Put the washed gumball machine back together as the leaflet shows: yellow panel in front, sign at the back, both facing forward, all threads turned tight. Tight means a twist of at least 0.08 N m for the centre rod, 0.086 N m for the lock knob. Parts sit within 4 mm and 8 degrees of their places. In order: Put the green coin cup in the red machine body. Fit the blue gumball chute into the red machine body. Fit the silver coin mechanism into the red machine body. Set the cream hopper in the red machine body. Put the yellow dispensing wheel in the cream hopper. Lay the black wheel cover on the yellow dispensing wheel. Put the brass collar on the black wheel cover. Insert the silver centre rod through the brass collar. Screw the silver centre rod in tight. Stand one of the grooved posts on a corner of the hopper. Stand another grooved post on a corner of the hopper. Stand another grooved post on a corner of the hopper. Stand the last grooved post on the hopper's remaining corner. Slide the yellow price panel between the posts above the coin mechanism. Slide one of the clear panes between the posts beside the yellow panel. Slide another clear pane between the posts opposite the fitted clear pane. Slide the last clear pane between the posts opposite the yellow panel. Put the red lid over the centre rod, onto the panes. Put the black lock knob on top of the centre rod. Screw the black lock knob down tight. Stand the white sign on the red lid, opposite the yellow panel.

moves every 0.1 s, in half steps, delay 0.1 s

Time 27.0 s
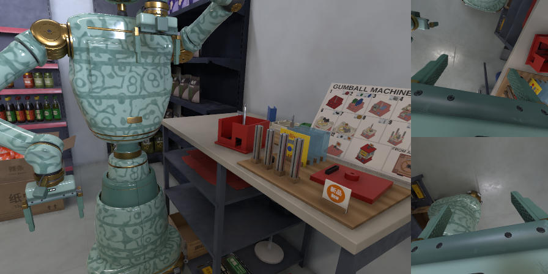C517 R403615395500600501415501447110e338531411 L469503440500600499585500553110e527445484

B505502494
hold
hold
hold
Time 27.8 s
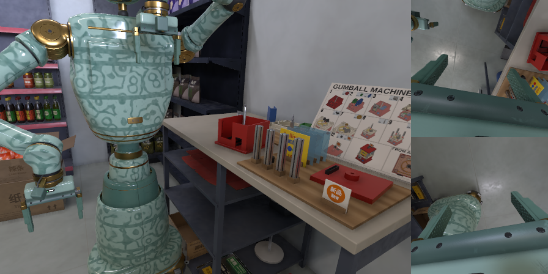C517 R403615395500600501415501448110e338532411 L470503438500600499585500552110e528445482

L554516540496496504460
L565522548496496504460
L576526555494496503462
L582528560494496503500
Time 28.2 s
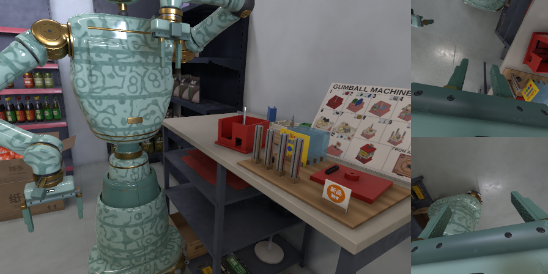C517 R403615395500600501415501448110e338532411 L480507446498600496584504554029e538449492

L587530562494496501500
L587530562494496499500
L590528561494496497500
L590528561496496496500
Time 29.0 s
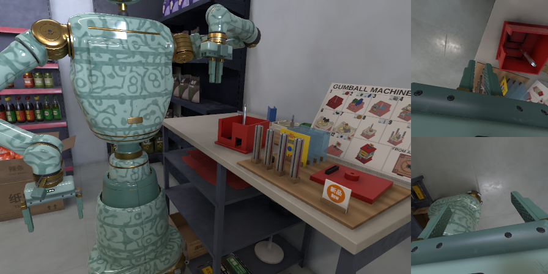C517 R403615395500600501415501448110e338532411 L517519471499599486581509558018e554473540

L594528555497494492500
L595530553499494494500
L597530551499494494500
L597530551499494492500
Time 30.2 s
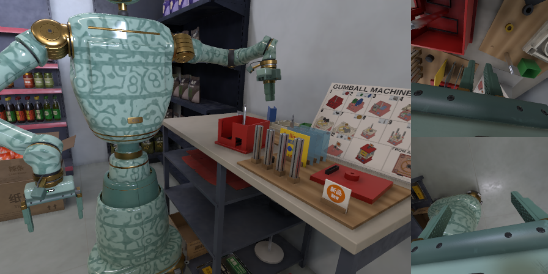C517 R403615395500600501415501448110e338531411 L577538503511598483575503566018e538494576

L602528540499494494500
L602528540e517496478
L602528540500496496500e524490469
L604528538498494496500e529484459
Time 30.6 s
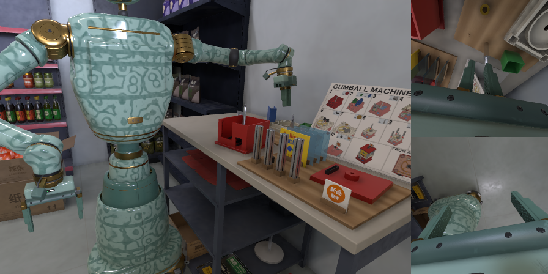C517 R403615395500600501415501448110e338532411 L598545512513598483574502568018e541493573

L605526536
L603524534498496496500
L589528528499496494500
L574532523499496494500
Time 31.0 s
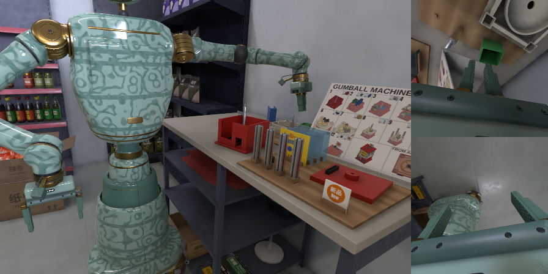C517 R403615395500600501415501448110e338532411 L620551520514597483571502570018e548488562

L551532514
L531528508498498496500
L516516502
hold
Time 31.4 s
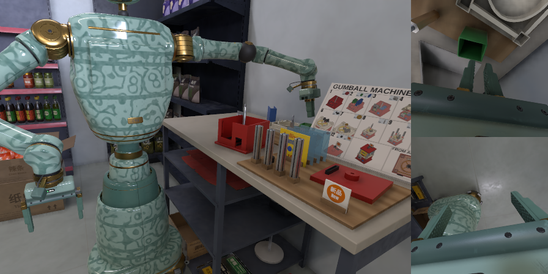C517 R403615395500600501415501448110e338532411 L631558523517597482570501571018e553487549

hold
hold
L495514507500502500500
L492530513500504500500e497516508
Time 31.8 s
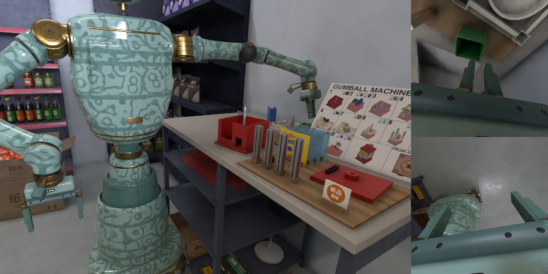C517 R403615395500600501415501448110e338532411 L631559523518597482570500571018e553487548

L495542511500504500500e500524498
L497544508
L498536502500502500500
L498524500
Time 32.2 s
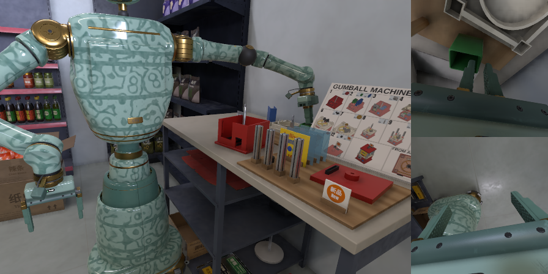C517 R403615395500600501415501448110e338532411 L630567525517597482572501570018e553491548

L498512500
hold
hold
hold
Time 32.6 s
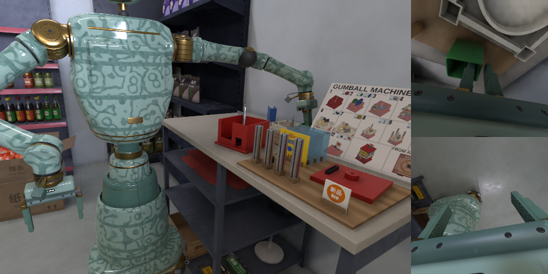C517 R403615395500600501415501448110e338532411 L630570525517597482572500569018e553493547

hold
L500498500500500500482
hold
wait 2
L500498502
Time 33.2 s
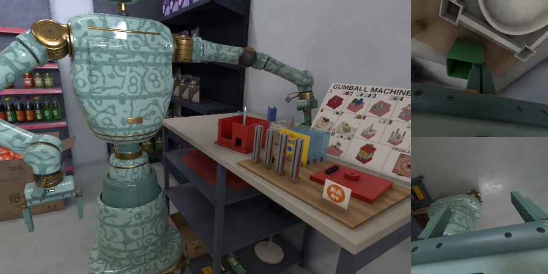C517 R403615395500600501415501448110e338532411 L630570525517597482572500569002e553493546

L500484502
L500466500
L500448500
L500438502
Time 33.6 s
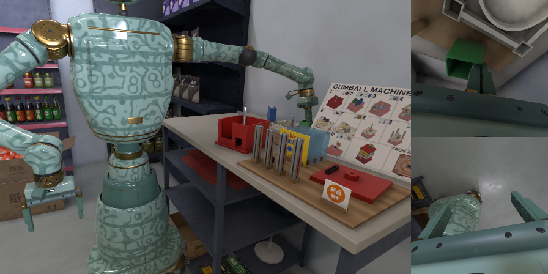C517 R403615395500600501415501448110e338532411 L630566525517597482572500569002e553491548

L500438502
L500442502
L500454502
L500468502
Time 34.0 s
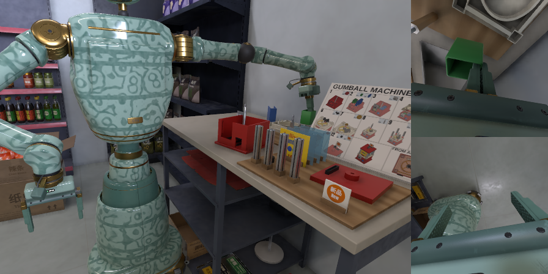C517 R403615395500600501415501448110e338532411 L631553526517597482572500569002e552488553

L500484502
hold
hold
B499500500
B491500500
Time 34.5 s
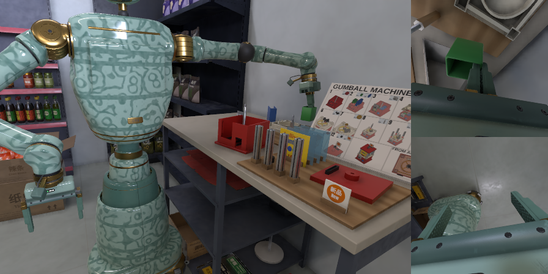C517 R403615395500600501415501448110e338532411 L631550526517597482572501569002e552487553

L498498500 B479500500
L495496506500500498500 B471500500
B474500500
B486500500
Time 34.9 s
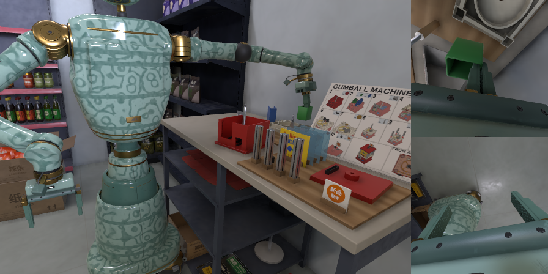C517 R399615401500600501415501448110e334532417 L626550532517597482572500569002e547487560

hold
hold
hold
hold
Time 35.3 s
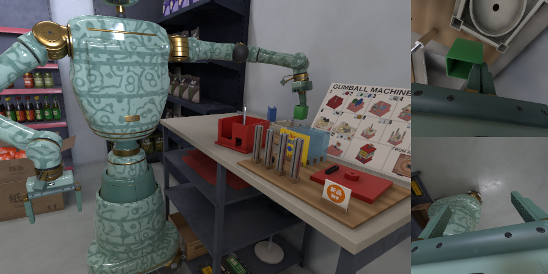C517 R398615404500600501415501448110e332532420 L625551534517597482572500569002e546487563

hold
hold
L483492494
L461484487
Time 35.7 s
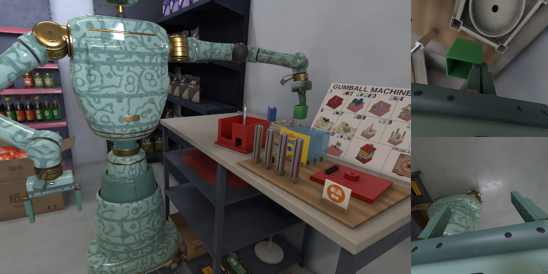C517 R397615404500600501415501448110e332532420 L625550535518597482572500569002e546487563

L440480479
L423480469498500502500
L412474462
L406466459500502504500
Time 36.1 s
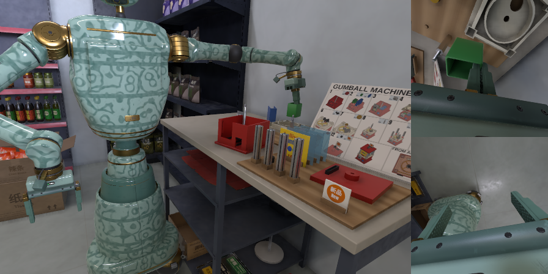C517 R397615404500600501415501448110e332532420 L613547530518597482572499569002e540488575

L404464457
L404466457e477506528
L404466459500502502500e481508522
L402464459e488506517
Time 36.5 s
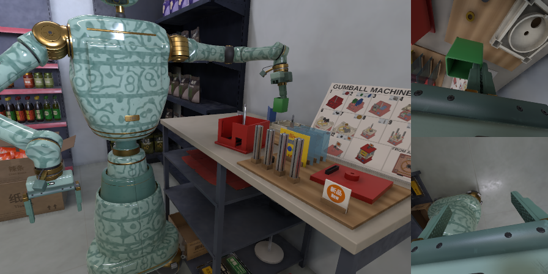C517 R397615404500600501415501448110e332532420 L593540521518597481572500569002e534490584

L402464457
L404466457502502502500
L404466457
L402466457
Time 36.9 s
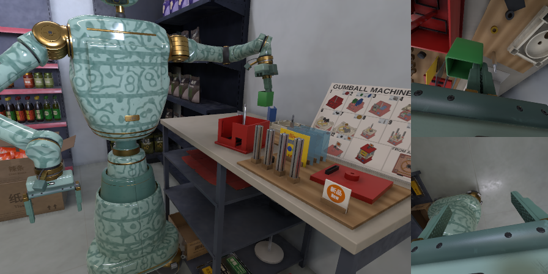C517 R397615404500600501415501448110e332532420 L573532512518597481573500568002e532490587

L402466457500502502500
L406468459e521494476
L414476462e522496470
L425488467
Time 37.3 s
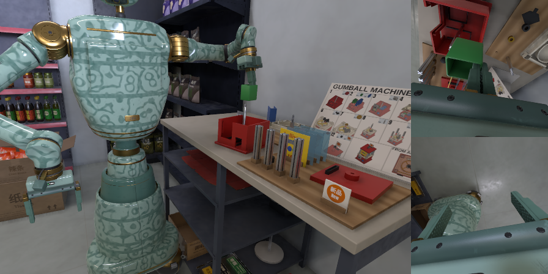C517 R397615404500600501415501448110e332532420 L553525503518597481574500568002e534488584

L446502476
L467512486
L485512494500502502500
hold
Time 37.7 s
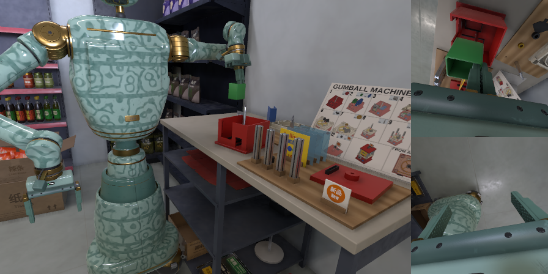C517 R397615404500600501415501448110e332532420 L542525498517597482574500568002e537486579

hold
hold
L500516500
L500534500500498502500
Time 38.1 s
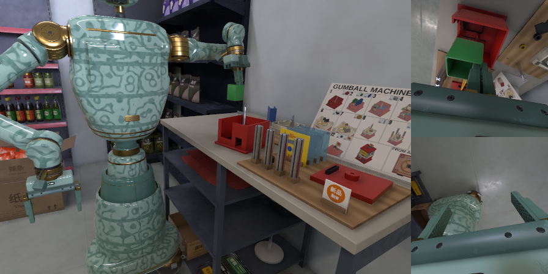C517 R397615404500600501415501448110e332532420 L541526498517597481574500567002e538486579

L500552498
L502566498498498500500
L500580500498498500500
L500588502
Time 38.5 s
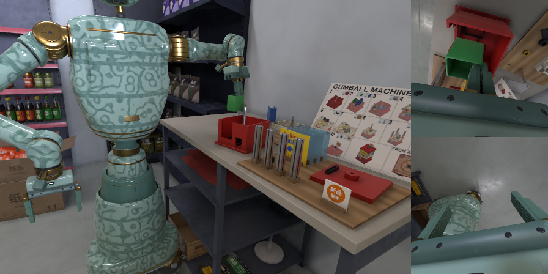C517 R397615404500600501415501448110e332532420 L542538497516597481573501568002e537487580

L500590502
L498586500
L498574500
L498560502
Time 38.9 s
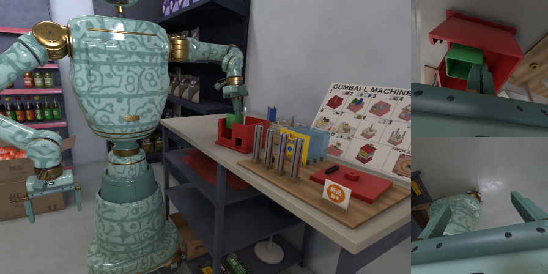C517 R397615404500600501415501448110e332532420 L541557497516597481573501568002e538488578

L500544502
L500528500
L500514500
hold
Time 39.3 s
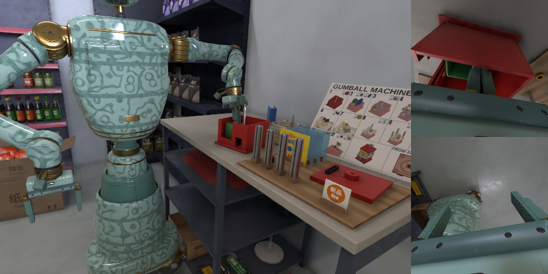C517 R397615404500600501415501448110e332532420 L541566497516597481573501568002e539489576

hold
L498498502
hold
L500504500
L500508500502500500500
L498510500
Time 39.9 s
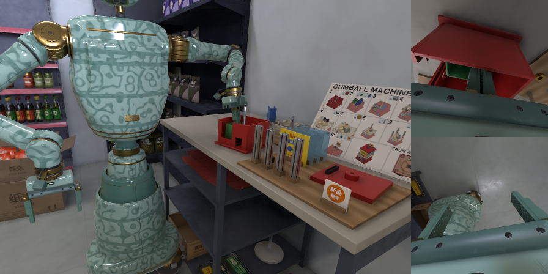C517 R397615404500600501415501448110e332532420 L541566497516597481573501568002e540489576

L498512500
L498512502
L500510502
L500504500
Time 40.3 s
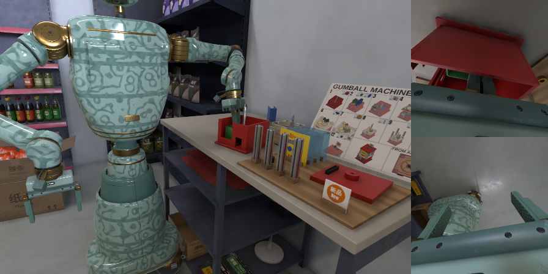C517 R397615404500600501415501448110e332532420 L541569497516597482573501568002e540489574

hold
hold
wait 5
L500500500500500500510
hold
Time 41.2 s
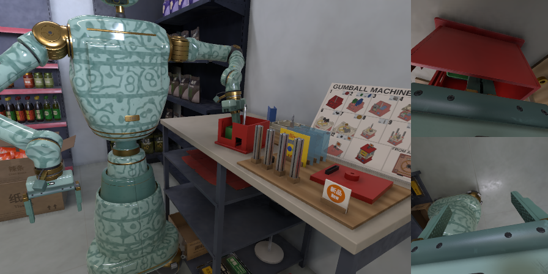C517 R397615404500600501415501448110e332532420 L541569497516597482573501568002e540489574

hold
hold
L500488502
L500468502
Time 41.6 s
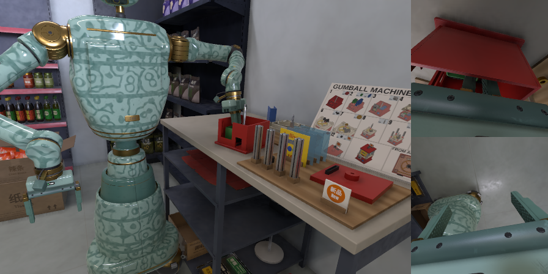C517 R397615404500600501415501448110e332532420 L541569497516597482573501568012e540489574

L500444502500500498500
L500424500
L508420515502486502500
L527430543504464504500
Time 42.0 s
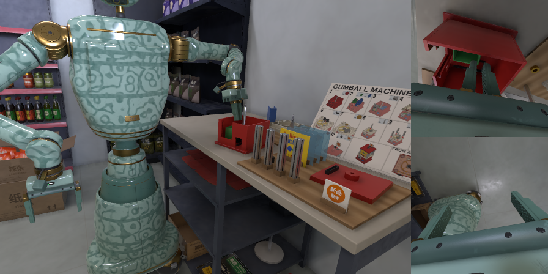C517 R397615404500600501415501448110e332532420 L541556498517597482572500569012e538488578

L544452570505446507500
L554478587505440509500e458498553
L559498595505438509500e456500549
L559504597505438509500e459498544
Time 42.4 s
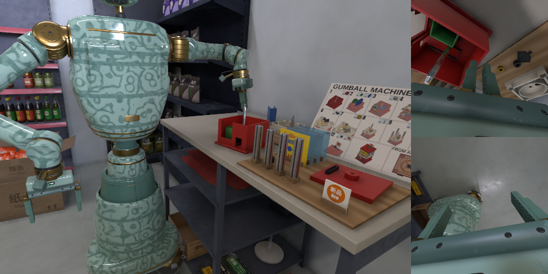C517 R397615404500600501415501448110e332532420 L551548513517598491541501591012e531486587

L559502597503438508500
L559502597501438508500
L557504595501438508500
L558504593501438510500e480496516
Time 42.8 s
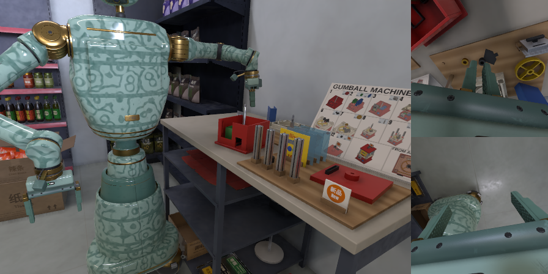C517 R397615404500600501415501448110e332531420 L564549533512599499497501600012e523485596

L558502593499438510500e482500514
L558502593497438508500e489500509
L558502593497440506500e496498504
L558504591497440506500e504498496
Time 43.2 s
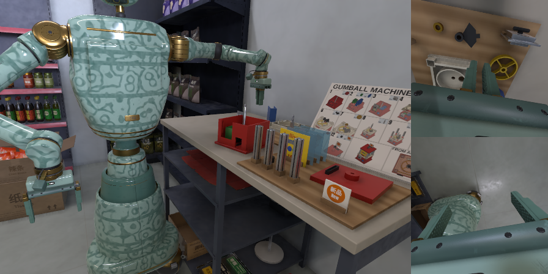C517 R397615404500600501415501448110e332531420 L576550553504600501452501588012e519484599

L558504589495440507500e511500491
L558502589493440505500e517502488
L558502589494440503500e522506484
L560504589494440503500
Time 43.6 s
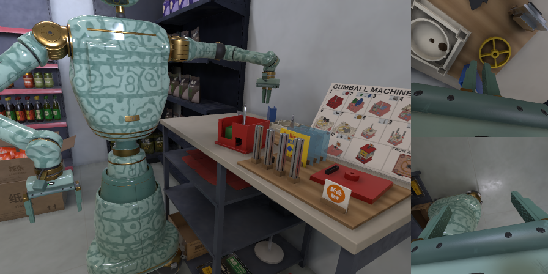C517 R397615404500600501415501448110e332532420 L588551573499600497419500559012e521484597

L557504583494444503500
L550504572494450501500
L542502559496460500500
L529502544498472500500
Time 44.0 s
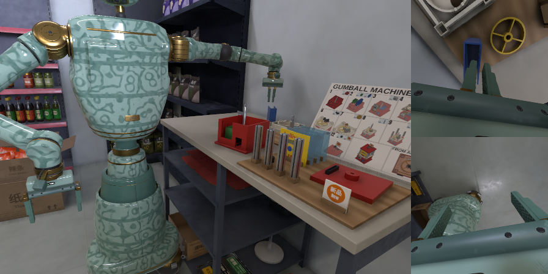C517 R397615404500600501415501448110e332532420 L599551590498600491403500522012e528486591

L519502524498482498500
L509500509500492498500
hold
L500500500
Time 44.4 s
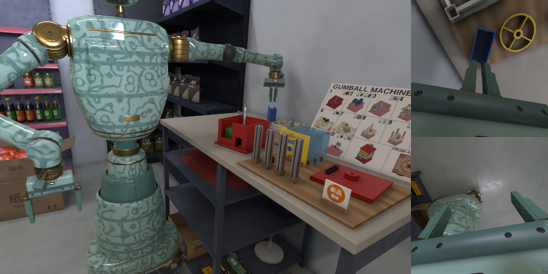C517 R397615404500600501415501448110e332532420 L603552594499599490401500511012e533487586

hold
hold
L500514500500502500540
L500528500500502500540
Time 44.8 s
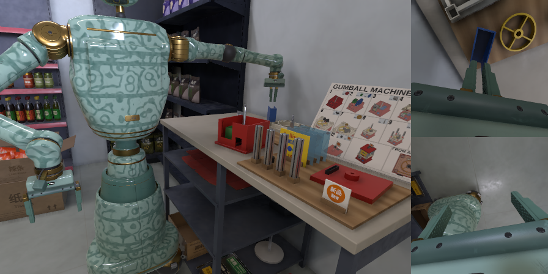C517 R397615404500600501415501448110e332531420 L603552594499599490401501512012e533487586

L502536498500500500540
L500536500
L500530502
L500520502
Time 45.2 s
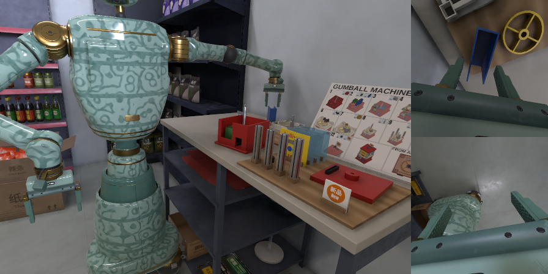C517 R397615404500600501415501448110e332532420 L603560594499599490401500512057e534489583

L500510500
hold
hold
L498498502500500500460
L498498502500500500460
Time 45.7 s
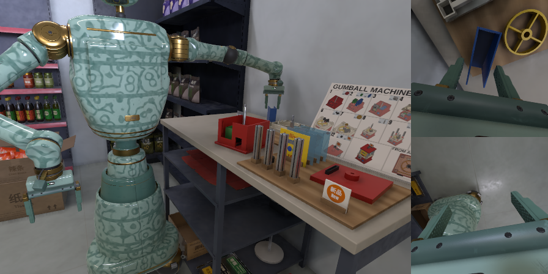C517 R397615404500600501415501448110e332531420 L603562594499599490401501512057e535489582

L500500500500500500460
L500500500500500500490
L500496500500502500490
L500484498500508500490
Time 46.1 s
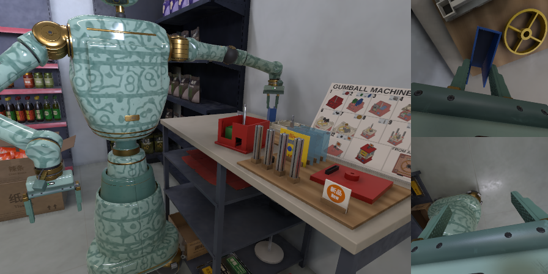C517 R397615404500600501415501448110e332531420 L603562594499599490401500512035e535489582

L498466496500518500500
L498452486500536498500
L497446473500552498500
L497450455500562498500
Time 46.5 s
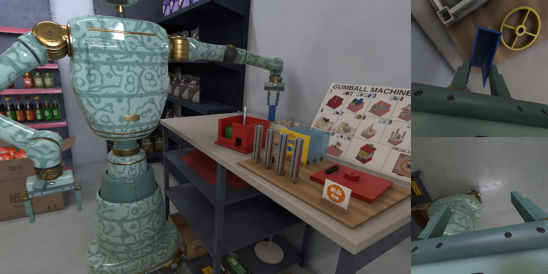C517 R397615404500600501415501448110e332532420 L603556593498600490404501526035e534488584

L495458441502568496500e488498515
L494468431502570496500e493504509
L492474427500570496500
L493480425500572496500
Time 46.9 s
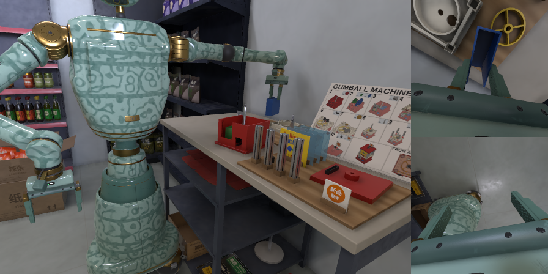C517 R397615404500600501415501448110e332532420 L602547581497600493427502568035e531487587

L493484425500572496500
L490486426500570498500
L488486426500568498500
L487486424500570496500
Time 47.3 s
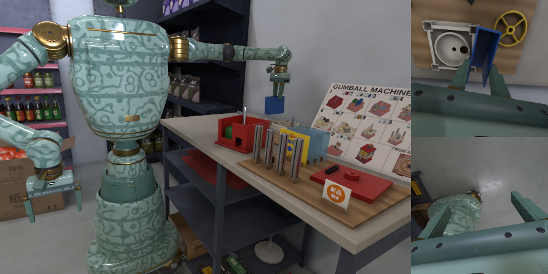C517 R397615404500600501415501448110e332532420 L600543566497600496471503596035e532487586

L486484426500570496500
L484484428502570496500
L482484427502570496500
L478484429502570496500e514508485
